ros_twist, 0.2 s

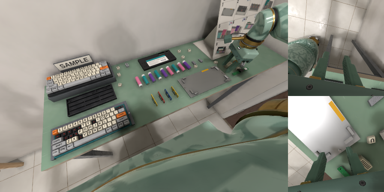R 367 -576 58, 0 1 -100, 90 -43 0, 43. L 340 452 121, 0 0 -100, 100 1 0, 30. Base. Head -24 60. Camera 178 -27 440, 46 -20 -87, -40 -92 0

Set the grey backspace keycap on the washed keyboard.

right_twist: {linear: {x: 0.006, y: -0.276, z: -0.001}, angular: {x: 0.00, y: -0.03, z: -1.01}}
right_gripper: {position: 0.043}
left_twist: {linear: {x: 0.000, y: 0.000, z: 0.000}, angular: {x: 0.00, y: 0.00, z: 0.00}}
left_gripper: {position: 0.030}
cmd_vel: {linear: {x: 0.000, y: 0.000}, angular: {z: 0.00}}
head: {pan: 0.00, tilt: 0.00}
